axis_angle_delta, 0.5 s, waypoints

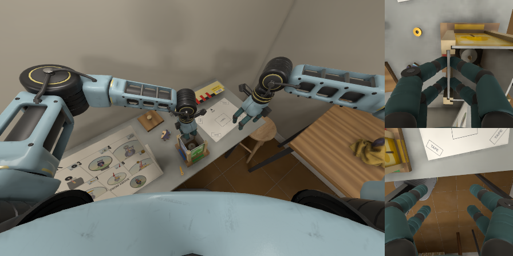R 412 -220 225, 0 0 -100, 49 -87 0, 60, tips 19 -38 131, 19 38 131, -19 38 131, -19 -38 131. L 399 24 135, 3 2 -100, -85 -52 -4, 0, tips 19 6 131, 19 -7 131, -19 -7 131, -19 7 130. Base. Head 0 60. Camera 121 -1 670, 50 0 -87, 0 -100 0

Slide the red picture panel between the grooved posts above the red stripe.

right position: 0.0 0.0 0.0; gripper: 6.1; thumb: 0.0 -0.1 0.0; index: 0.0 0.0 0.0; middle: 0.0 0.1 0.0; ring: 0.0 -0.1 0.0
left position: 0.0 0.0 0.8; rotation: -0.90 -0.39 -0.18 0.1; gripper: 0.5; thumb: 0.0 0.5 0.0; index: 0.0 -0.5 0.0; middle: 0.0 -0.5 0.0; ring: 0.0 0.5 0.1
base: 0.0 0.0 0.0
